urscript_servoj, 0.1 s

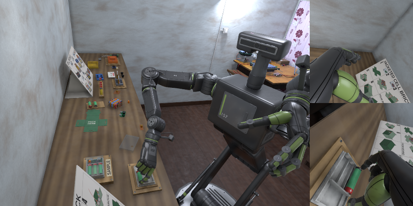R joints 93 41 -113 109 -137 34 -164, 530 -98 48, 47 -16 -87, 35 94 1, 49, tips 14 3 124, 15 89 126, 6 44 65, -10 43 58, -22 41 52. L joints 130 61 -82 121 67 -97 144, 476 261 474, 79 -39 -48, -39 -91 10, 96, tips 15 12 123, 21 -106 124, 4 -106 125, -13 -107 122, -28 -104 102. Torso joints 386. Base. Camera 871 390 755, -53 -68 -51, -81 57 8
servoj([1.6259, 0.7213, -1.9777, 1.8975, -2.3919, 0.5980, -2.8602]) # right
rq_move(126) # right
set_thumb([0.014, 0.003, 0.124]) # right
set_index([0.015, 0.089, 0.126]) # right
set_middle([0.006, 0.044, 0.065]) # right
set_ring([-0.010, 0.043, 0.058]) # right
set_little([-0.022, 0.041, 0.052]) # right
servoj([2.2660, 1.0565, -1.4382, 2.1143, 1.1663, -1.6943, 2.5139]) # left
rq_move(0) # left
set_thumb([0.015, 0.012, 0.123]) # left
set_index([0.021, -0.106, 0.124]) # left
set_middle([0.004, -0.106, 0.125]) # left
set_ring([-0.013, -0.107, 0.122]) # left
set_little([-0.028, -0.104, 0.102]) # left
set_torso([0.386])
set_base([0.000, 0.000, 0.0000])

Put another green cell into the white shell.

servoj([1.6683, 0.7815, -1.9596, 1.9410, -2.3297, 0.6704, -2.8054]) # right
rq_move(112) # right
set_thumb([0.014, 0.000, 0.124]) # right
set_index([0.015, 0.093, 0.126]) # right
set_middle([0.006, 0.044, 0.071]) # right
set_ring([-0.010, 0.041, 0.062]) # right
set_little([-0.021, 0.038, 0.056]) # right
servoj([2.2666, 1.0558, -1.4380, 2.1149, 1.1667, -1.6953, 2.5147]) # left
set_base([0.000, 0.000, -0.0001])
